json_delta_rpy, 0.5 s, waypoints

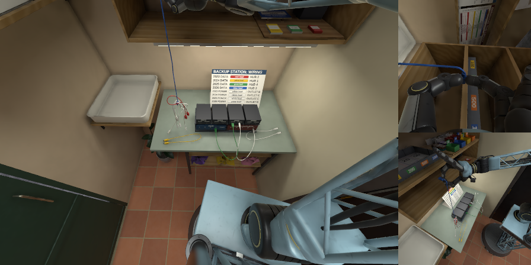R 592 516 797, 30 95 -1, 0 1 100, 3, tips 0 -16 158, 30 126 156, 0 11 159, -30 125 157. Base. Camera 8 223 896, 53 16 -83, 28 -96 0

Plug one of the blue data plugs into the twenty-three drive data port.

{"arm": {"position": {"x": 10.4, "y": 32.4, "z": 14.2}, "rotation": {"roll": 0.1, "pitch": 0.1, "yaw": -0.1}, "grip": 0.00, "thumb": {"thumb_x": 0.0, "thumb_y": 18.4, "thumb_z": -12.3}, "index": {"index_x": 0.0, "index_y": 0.1, "index_z": 0.0}, "middle": {"middle_x": 0.0, "middle_y": -26.7, "middle_z": -18.5}, "ring": {"ring_x": 0.0, "ring_y": 1.4, "ring_z": -1.4}}, "base": {"forward": -0.1, "left": 0.0, "turn_left": 0.0}}
